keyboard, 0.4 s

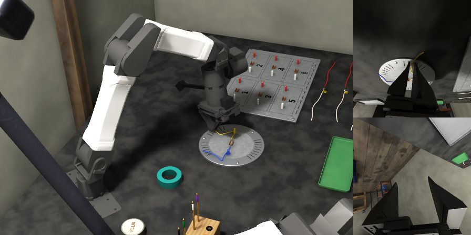R 259 893 675, 57 72 40, -43 -16 89, 75. L 47 998 1284, 13 98 -16, 78 0 63, 11. Camera 1017, -3 60 80, 100 5 0

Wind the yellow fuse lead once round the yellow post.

L> x11
